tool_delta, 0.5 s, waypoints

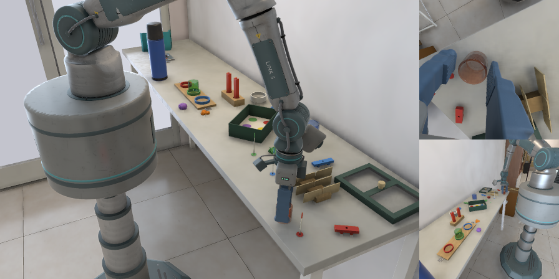R 176 654 762, 0 100 -1, 28 1 96, 54. Base. Camera 685, -2 51 86, 100 4 0

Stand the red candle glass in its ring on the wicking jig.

R500500500500500500484 B500500500
